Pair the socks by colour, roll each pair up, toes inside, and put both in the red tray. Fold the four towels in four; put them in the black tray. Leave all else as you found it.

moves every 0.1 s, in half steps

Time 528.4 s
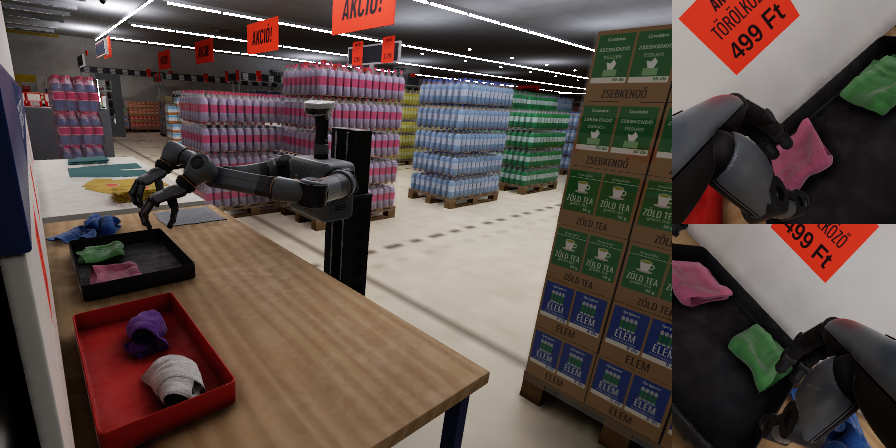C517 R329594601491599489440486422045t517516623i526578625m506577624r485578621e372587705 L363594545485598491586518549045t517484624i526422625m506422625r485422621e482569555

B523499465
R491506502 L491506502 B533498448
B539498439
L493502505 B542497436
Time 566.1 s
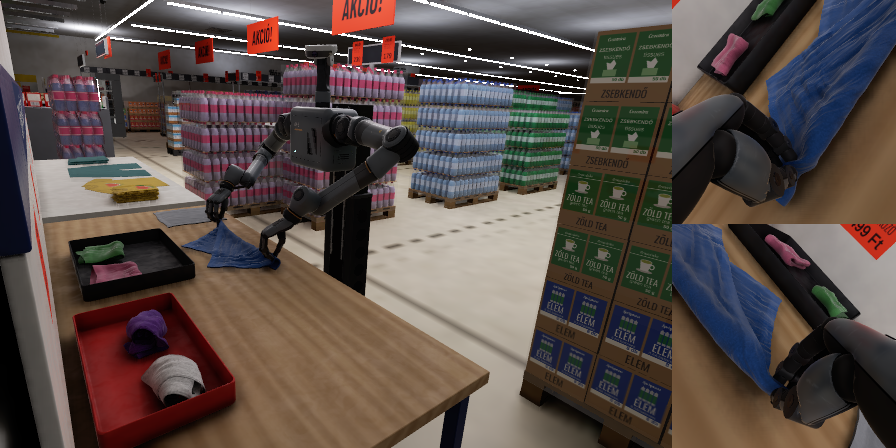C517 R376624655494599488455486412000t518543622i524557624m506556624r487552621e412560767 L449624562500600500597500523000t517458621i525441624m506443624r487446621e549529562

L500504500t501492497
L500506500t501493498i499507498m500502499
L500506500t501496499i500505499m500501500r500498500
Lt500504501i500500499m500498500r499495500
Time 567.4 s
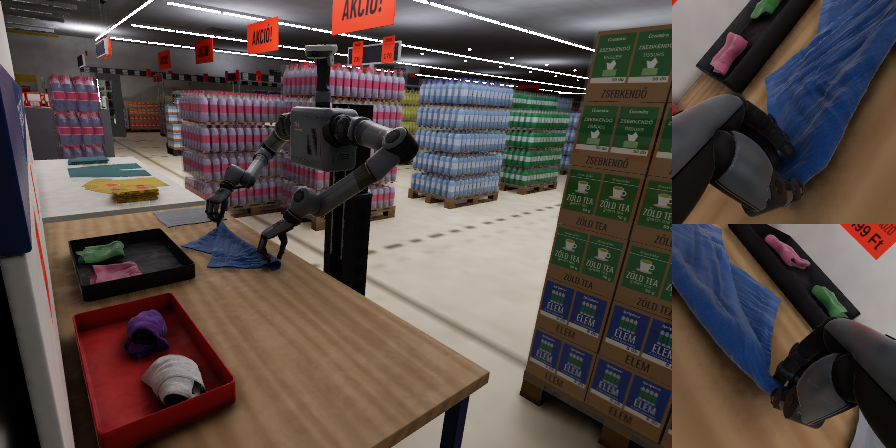C517 R376624655494599488455486412000t518543622i524557624m506556624r487552621e412560767 L449625561500600500597500523022t517473623i525434624m506434624r486434621e549530562

Lt500503500i500497500m500497500r500497500
L500498500
L498492500t500503500i500497500m500497500r500497500
L498486498t500504500i500496500m500496500r500496500
L496484497i500497500r500497500
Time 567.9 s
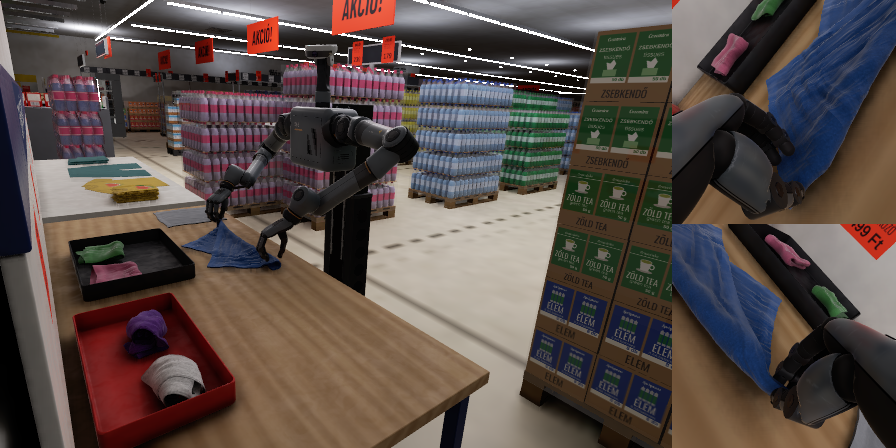C517 R376624655494599488455486412000t518543622i524557624m506556624r487552621e412560767 L449623561500600500597500523029t517476623i526430624m506431624r485430621e549528562

L495480497t500505500i500495500m500495500r500495500
L495478495t500503500i500498500m500497500r500498500
L495478495t500506500i501494500m500494500r499494500
L491480494
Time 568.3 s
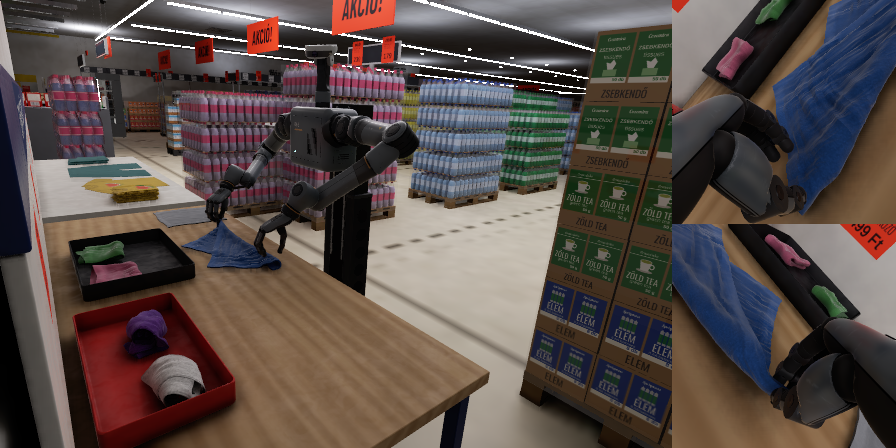C517 R376624655494599488455486412000t518543622i524557624m506556624r487552621e412560767 L448619560500600500597500523038t517480623i526426625m506426624r485426621e549525561

L483482494
L470482496500502500500i500499500
L455482499
L443482498
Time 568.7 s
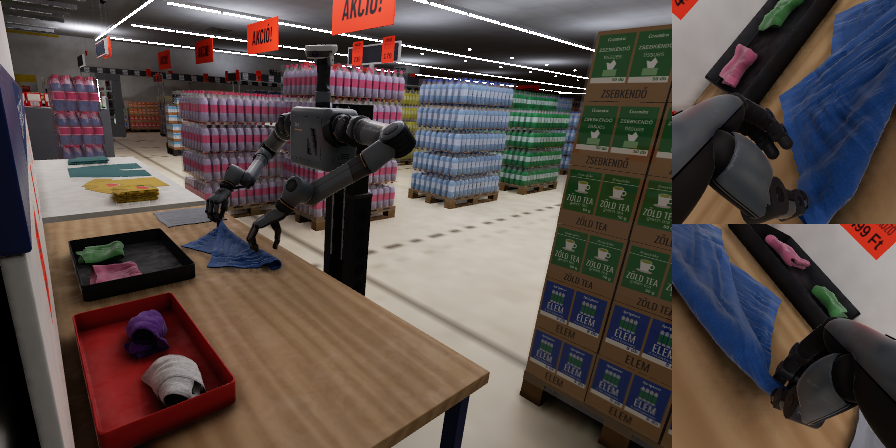C517 R376624655493599488455486412000t518543622i524557624m506556624r487552621e412560767 L442615560500600500598500522045t517484623i526422625m506422624r485422621e545526560

L433484498500502500500
L429484500
L431488500e448530483
L437494499e450524486
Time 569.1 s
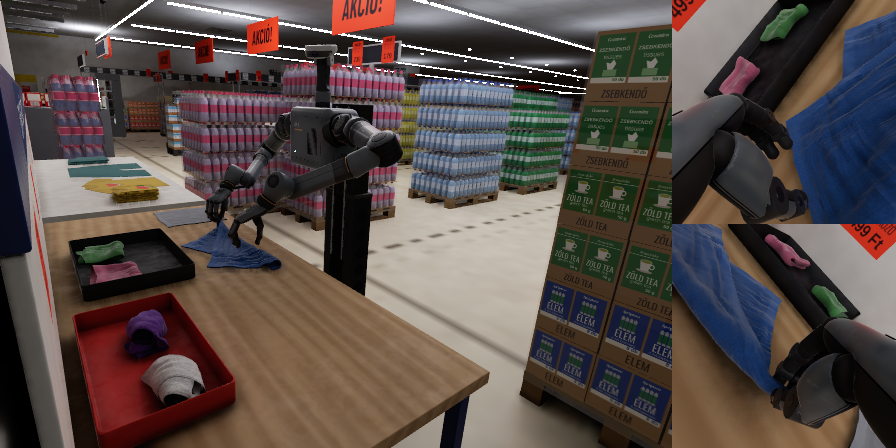C517 R376624655494599488455486412000t518543622i524557624m506556624r487552621e412560767 L427612559500600500598500521045t517484623i526422625m506422624r485422621e535533556

L445498499
L451504500
L453510499
L455516499
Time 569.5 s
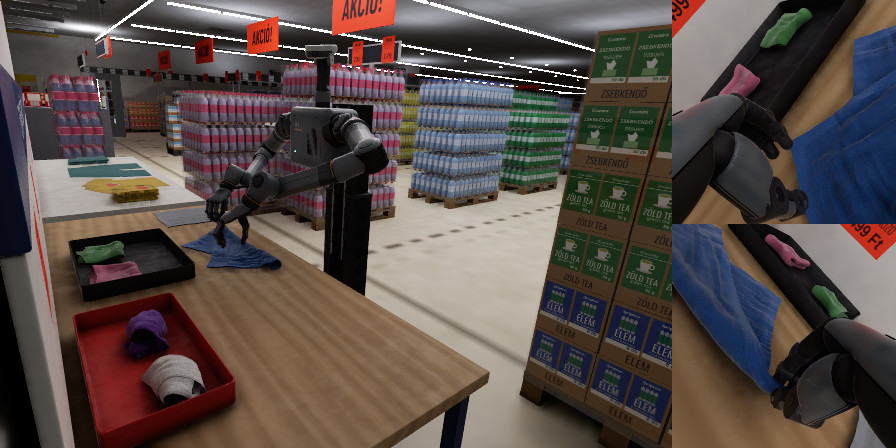C517 R376624655494599488455486412000t518543622i524557624m506556624r487552621e412560767 L415613559500600500598500521045t517484623i526423625m506422624r485422621e525539554

L458522497
L460528498
L460532498
L464532499
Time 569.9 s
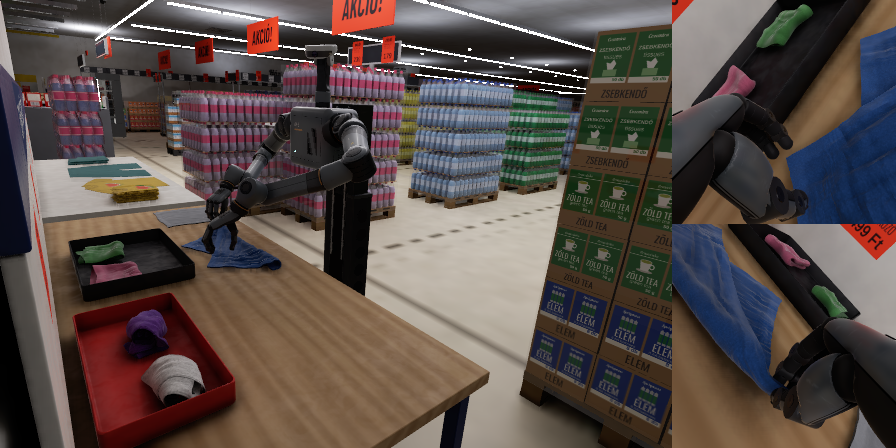C517 R376624655494599488455486412000t518543622i524557624m506556624r487552621e412560767 L406618559500600500598500521045t517484623i526423625m506422624r485422621e516545555

L480522500
hold
hold
hold
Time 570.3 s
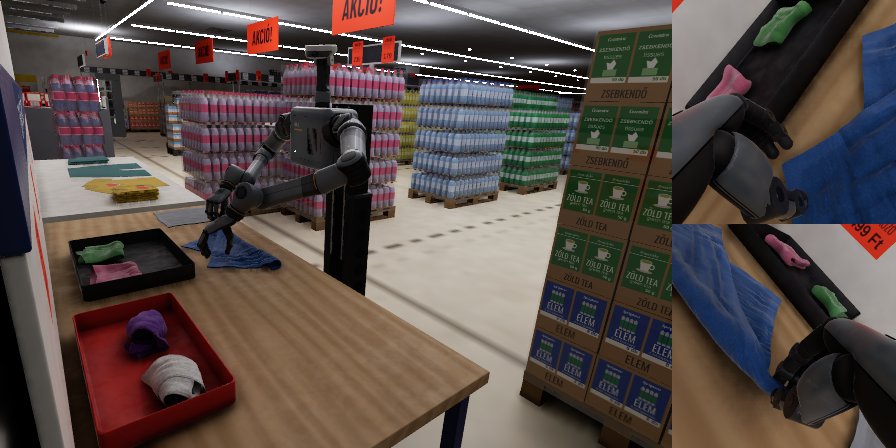C517 R376624655494599488455486412000t518543622i524557624m506556624r487552621e412560767 L403621559500600500598500521045t517484623i526423625m506422624r485422621e514548555

L501506496500506502500t500501500
L502514492500510502500i500499500m500499500r500499500
L504516493500510502500
L505516495500508502500t500501500
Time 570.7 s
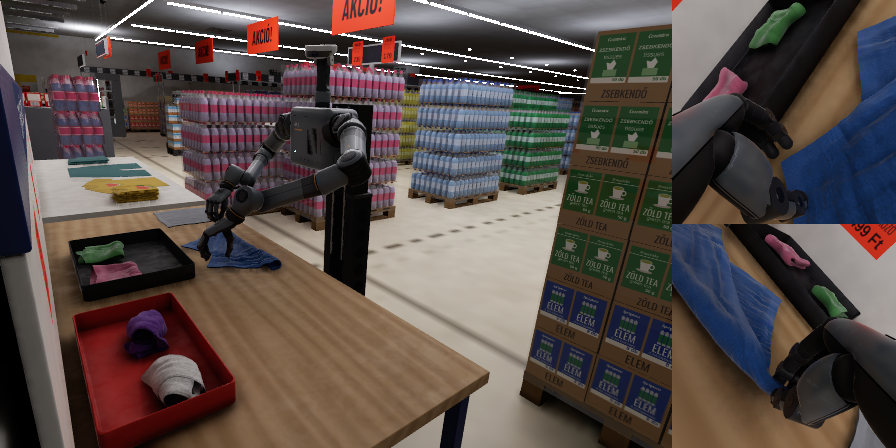C517 R376624655494599488455486412000t518543622i524557624m506556624r487552621e412560767 L404624557499600500599501516046t517484623i526422625m506421624r485421621e514548555

L505516495500506502500i500499500
L503514496500504500500
L500514500
L500514502
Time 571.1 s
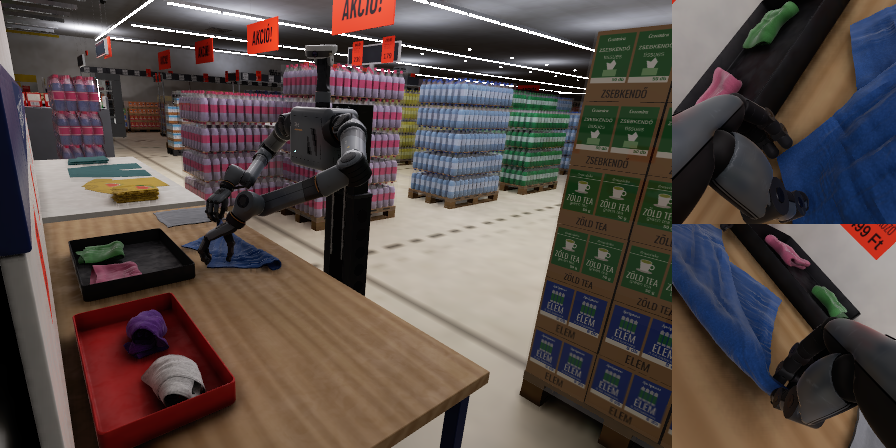C517 R376624655494599488455486412000t518543622i524557624m506556624r487552621e412560767 L404627557499600499599501513047t517485623i526421624m506421624r485421621e514549556

L500516500
L500514500
L500512500
L500512500
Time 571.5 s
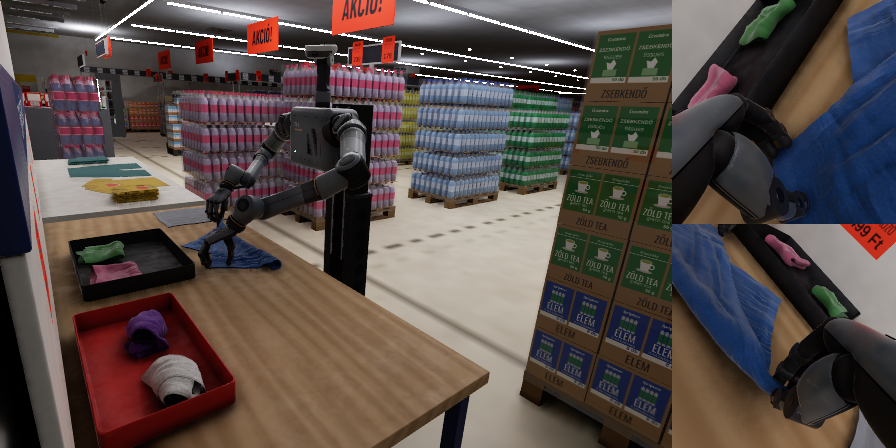C517 R376624655494599488455486412000t518543622i524557624m506556624r487552621e412560767 L404630557499600500599501513047t517485623i526421624m506421624r485421621e513551556

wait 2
R498500500 Lm500499501
hold
Lt500498501i500502501m500502501r500502500
Lt501494500i500503500m500501500r501506500
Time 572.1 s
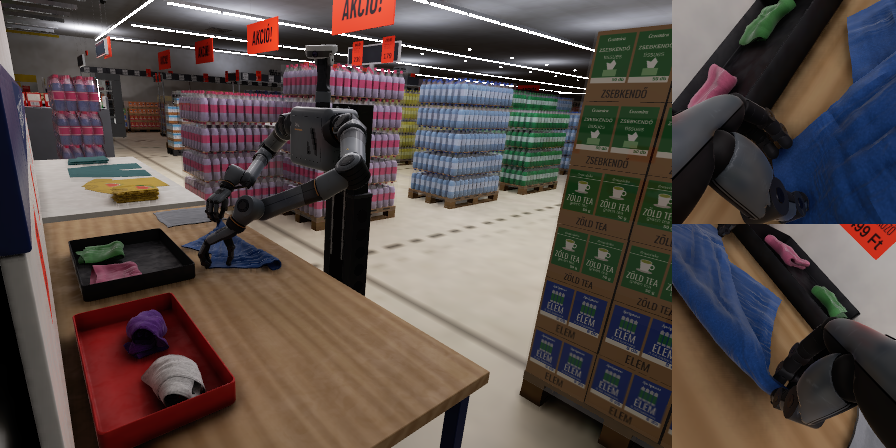C517 R376623655494599487455486412000t518543622i524557624m506556624r487552621e412560767 L404630557498600499599502513047t516485623i526422625m506422625r485421621e513551556

Lt501488499i500506499m500503499
Lt501483498i499509499m500505499r500505500
Lt501486497i499508499m500505499r500503500
Lt501489498i499507499m500505500r500504500
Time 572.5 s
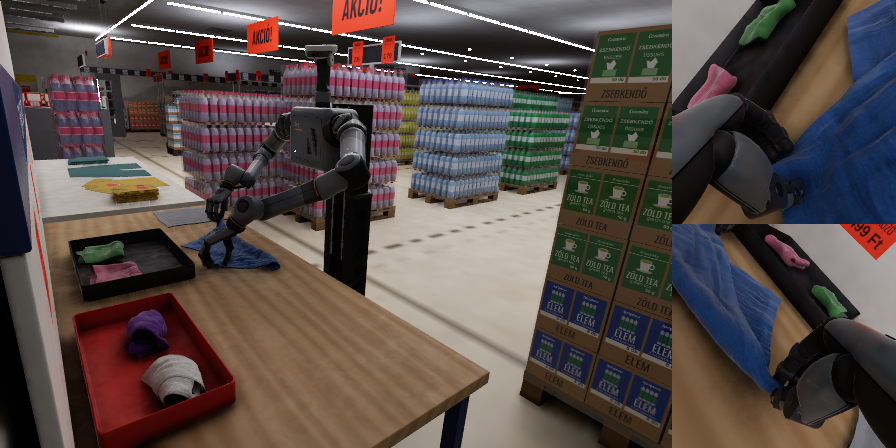C517 R376624655494599488455486412000t518543622i524557624m506556624r487552621e412560767 L404630557498600499599502513027t517471622i526429624m506426624r485428621e513551556

Li500506499m500505500r500505500
Lt500498500i500503500r500505500
Lt500498500i500503500m500503500r500504500
Lt500497500i500503500m500503500r500504500
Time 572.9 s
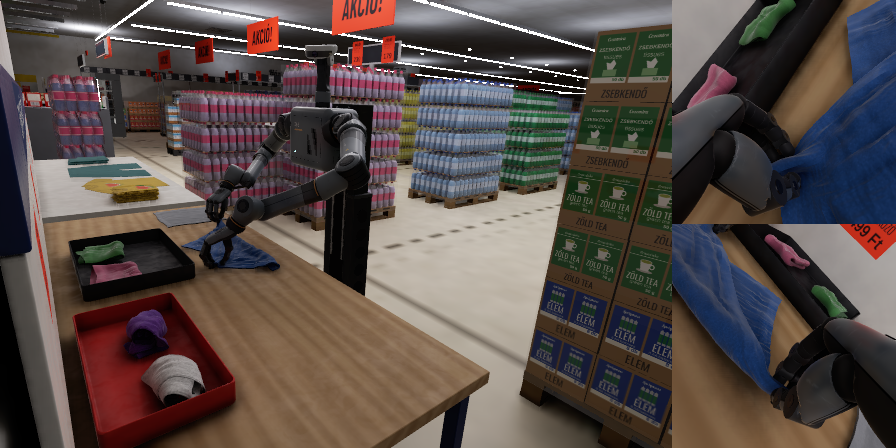C517 R376623655494599488455486412000t518543622i524557624m506556624r487552621e412560767 L404630557498600499599502513018t518467621i525434623m506431624r486433621e513551556

Lt500496500i500504500m500503500
L502504500t500494499i500505500m500504500r500503500
Lt500494498i500505499m500504500r500503500
Lt500493498i500506499m500504500r500503500
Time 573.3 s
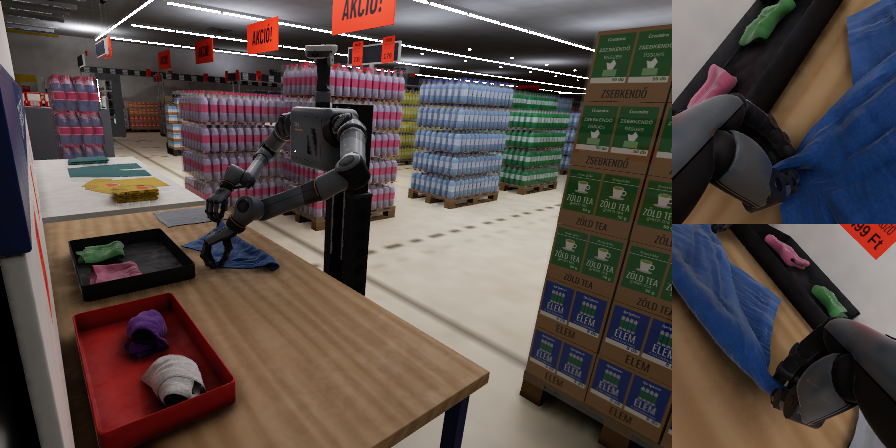C517 R376623655494599488455486412000t518543622i524557624m506556624r487552621e412560767 L404630557498600499599502513011t518463621i525437624m506435623r486437621e513551556

Li500506498m500504499r500503500
Lt501494499
Li499506499
Lt501494498m500502500r500501500
Lt501494498i500506499r500501500
Lt501493498m500503500r500502500
Li499507498
hold
